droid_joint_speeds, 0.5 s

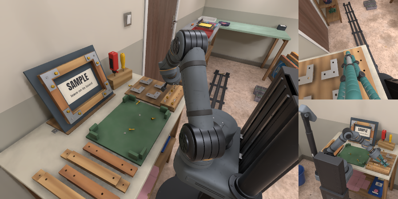R joints -76 128 39 103 -103 31 86, 332 -367 59, 0 -74 -67, -87 -34 37, 12. Torso joints 700. Base. Camera 124 487 582, 32 -72 -62, -89 -46 7

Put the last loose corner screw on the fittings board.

[0.08, -0.05, 0.02, 0.03, -0.13, -0.01, 0.13, 0.93, -0.001, 0.000, 0.000, 0.000]
